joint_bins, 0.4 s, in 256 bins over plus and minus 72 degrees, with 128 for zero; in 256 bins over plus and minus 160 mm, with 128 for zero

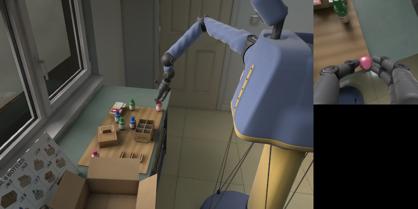R joints 100 61 -124 122 -66 -29 -102, 646 -438 107, 28 -19 -94, -36 -93 8, 31, tips 0 -28 177, 15 26 178, -15 26 179. Torso joints 738. Base. Camera 396 1185 1060, 14 -84 -52, -99 -17 1

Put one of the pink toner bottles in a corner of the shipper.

127 128 129 128 128 128 128 53 128 128 128 128 128 128 128 128 128 129 128 128 128
